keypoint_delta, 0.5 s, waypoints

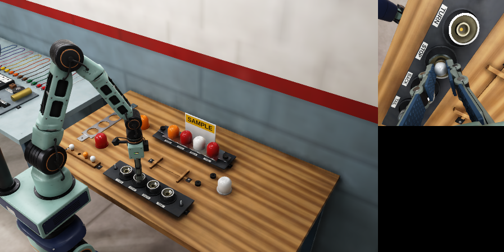R -222 1110 1176, 0 100 0, -15 0 99, 22. Base. Camera 1190, 0 59 81, 100 1 0

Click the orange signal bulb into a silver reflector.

R500499500500501488497501511 B500501500
